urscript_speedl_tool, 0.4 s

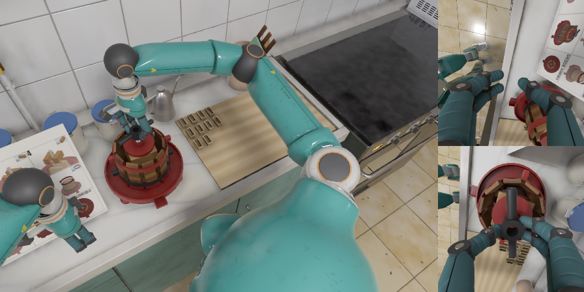R -181 681 532, -1 100 0, -76 -1 65, 23, tips 0 -21 145, 12 20 147, -12 19 146. L -269 705 258, 4 100 8, -65 -4 76, 21, tips 0 19 146, 12 -19 147, -12 -18 147. Base. Camera 924, 5 81 58, 100 -6 0

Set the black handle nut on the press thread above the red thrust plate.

speedl(in_tool([-0.001, 0.000, 0.016, 0.00, 0.00, 0.00]), a=5) # right
rq_move(238) # right
set_thumb([0.000, 0.000, 0.000]) # right
set_index([0.000, 0.000, 0.000]) # right
set_middle([0.000, 0.000, 0.000]) # right
speedl(in_tool([0.000, 0.000, 0.000, 0.00, 0.00, 0.00]), a=5) # left
rq_move(213) # left
set_thumb([0.000, 0.000, 0.000]) # left
set_index([0.000, 0.000, 0.000]) # left
set_middle([0.000, 0.000, 0.000]) # left
set_base([0.000, 0.000, 0.000])
